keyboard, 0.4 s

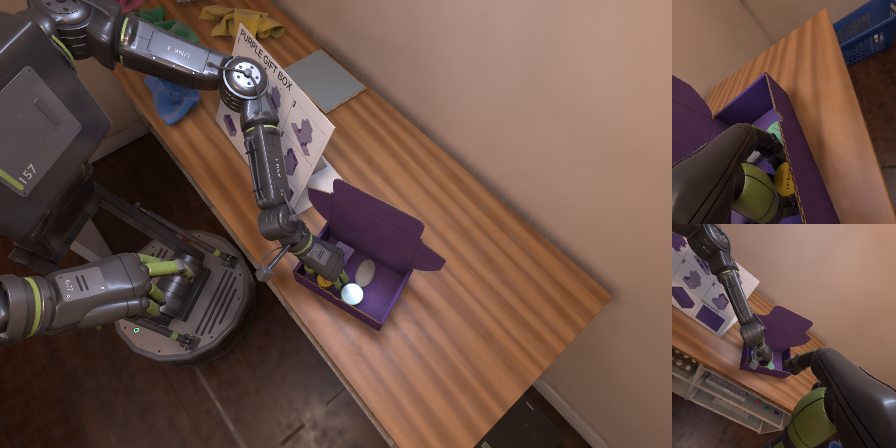R -259 506 145, 2 100 1, 82 -2 57, 96, tips 15 -12 123, 24 105 124, 6 106 125, -10 40 66, -22 39 59. L -24 883 300, 2 100 3, -90 0 43, 33, tips 15 -22 125, 23 -70 125, 6 -70 125, -10 -43 56, -22 -42 51. Base. Camera 1666, 0 89 45, 100 0 0

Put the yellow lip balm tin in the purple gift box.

L> d1 f2 w1 z7 thumb -1 20 3 index 1 -13 2 middle 0 -11 2
